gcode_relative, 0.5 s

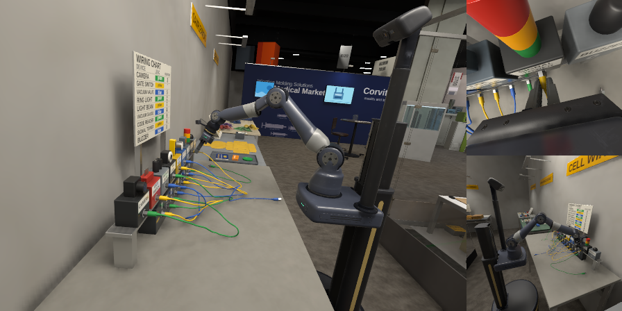R 710 -230 144, 48 0 -88, 1 -100 1, 12. Base. Camera 505 1039 474, 0 -97 -26, -100 -2 9

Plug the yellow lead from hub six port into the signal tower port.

G91 G1 X-5.9 Y0.6 Z-2.7 A0.2 B0.9 C0.1 S24.1
